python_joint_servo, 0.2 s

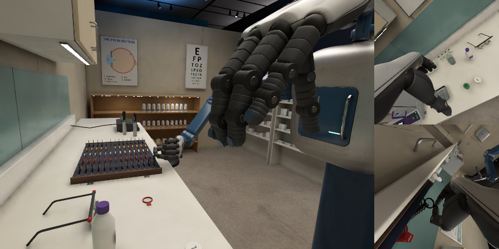R joints 59 88 -104 103 47 44 -73, 653 -497 85, 100 7 0, -7 100 -6, 0, tips 24 50 155, 26 80 156, 9 62 96, -14 59 86, -31 58 78. L joints 94 59 -69 128 71 -93 65, 631 236 372, 0 0 -100, -100 0 0, 136, tips 21 16 175, 30 -149 177, 6 -149 178, -18 -150 173, -40 -147 146. Torso joints 454. Camera 842 454 421, -35 -92 -19, -94 35 4
right.servo_j([1.029, 1.529, -1.811, 1.806, 0.828, 0.776, -1.276])
right.gripper.move(0.000)
right.move_thumb(0.024, 0.050, 0.155)
right.move_index(0.026, 0.080, 0.156)
right.move_middle(0.009, 0.062, 0.096)
right.move_ring(-0.014, 0.059, 0.086)
right.move_little(-0.031, 0.058, 0.078)
left.servo_j([1.635, 1.025, -1.212, 2.227, 1.247, -1.629, 1.138])
left.gripper.move(0.136)
left.move_thumb(0.021, 0.016, 0.175)
left.move_index(0.030, -0.149, 0.177)
left.move_middle(0.006, -0.149, 0.178)
left.move_ring(-0.018, -0.150, 0.173)
left.move_little(-0.040, -0.147, 0.146)
torso.move(0.454)

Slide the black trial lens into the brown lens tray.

right.servo_j([1.024, 1.525, -1.812, 1.805, 0.840, 0.778, -1.301])
right.move_thumb(0.024, 0.053, 0.154)
right.move_index(0.026, 0.077, 0.155)
right.move_ring(-0.014, 0.059, 0.085)
right.move_little(-0.030, 0.058, 0.077)
left.servo_j([1.635, 1.027, -1.211, 2.229, 1.249, -1.630, 1.138])
